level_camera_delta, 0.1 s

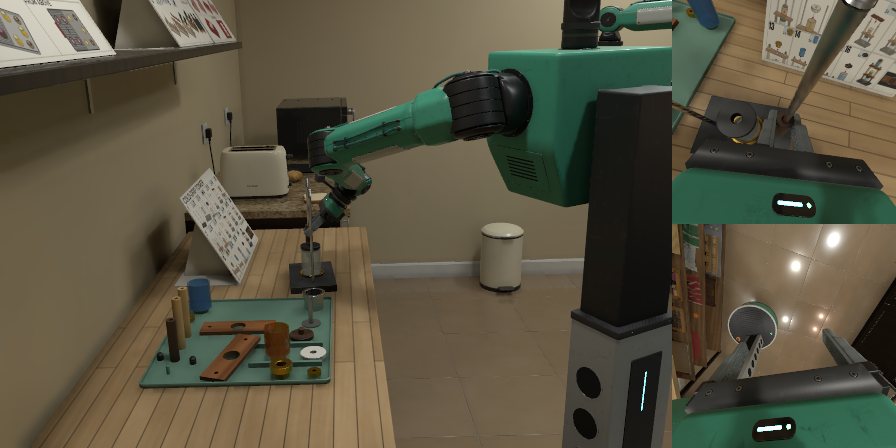R 755 207 1880, 0 100 0, 90 0 44, 110. L -100 574 1867, -71 70 -7, -10 0 100, 21. Camera 1555, -1 29 96, 100 3 0

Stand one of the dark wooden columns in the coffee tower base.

R500500500500500500500 L500521500500500500492
